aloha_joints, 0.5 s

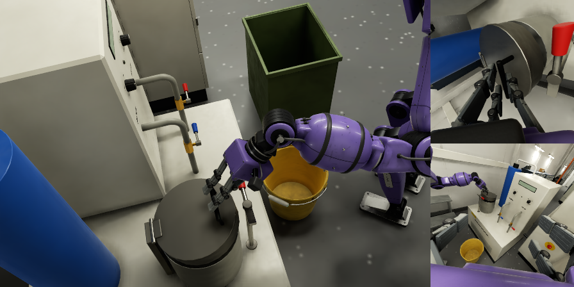R joints 64 60 6 104 -58 80 -42, 557 -119 1167, 4 95 -31, 100 -3 5, 128. L joints 5 43 50 103 28 -71 -66, 384 752 834, 41 56 -72, -51 -51 -69, 16. Torso joints 383. Camera 39 1101 1701, 40 -45 -80, -83 -54 -12
[0.091, 0.744, 0.869, 1.798, 0.481, -1.238, -1.154, 0.12, 1.123, 1.042, 0.101, 1.812, -1.014, 1.402, -0.725, 1.00, 0.383]

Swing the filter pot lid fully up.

[0.252, 1.058, 0.858, 1.527, 0.611, -1.433, -1.203, 0.11, 1.127, 1.042, 0.099, 1.811, -1.015, 1.402, -0.724, 1.00, 0.382]
